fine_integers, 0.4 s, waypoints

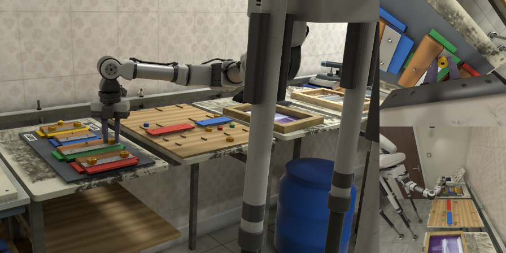R 692 218 50, 0 0 -100, -63 -78 0, 25. Base. Camera -466 753 478, 78 -56 -29, -58 -82 3
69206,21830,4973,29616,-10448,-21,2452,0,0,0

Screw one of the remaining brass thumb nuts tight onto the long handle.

69257,21708,4966,23118,-21264,2,3953,7,-5,-1
